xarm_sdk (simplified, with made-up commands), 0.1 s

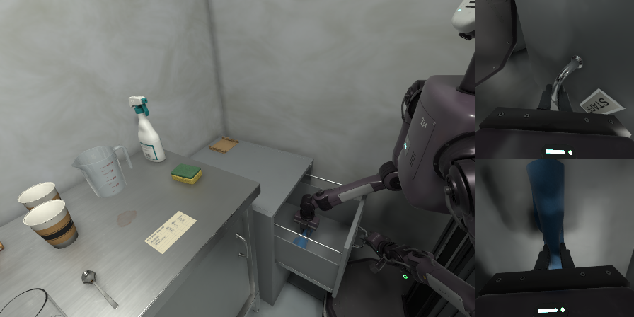R 393 -173 411, 0 0 -100, -98 22 0, 20. L 146 -122 526, 45 -69 -58, 69 -15 71, 12. Base. Camera 329 652 1401, 37 -76 -54, -92 -38 -9
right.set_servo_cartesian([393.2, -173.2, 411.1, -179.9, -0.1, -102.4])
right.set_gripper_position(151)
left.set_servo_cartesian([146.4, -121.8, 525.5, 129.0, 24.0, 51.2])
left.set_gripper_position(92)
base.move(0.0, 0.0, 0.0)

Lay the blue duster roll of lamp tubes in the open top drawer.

right.set_servo_cartesian([387.1, -171.8, 403.8, -179.9, -0.1, -102.4])
right.set_gripper_position(121)
left.set_servo_cartesian([146.2, -121.1, 524.2, 129.2, 23.9, 51.1])
left.set_gripper_position(0)
base.move(-0.2, 0.0, 0.0)
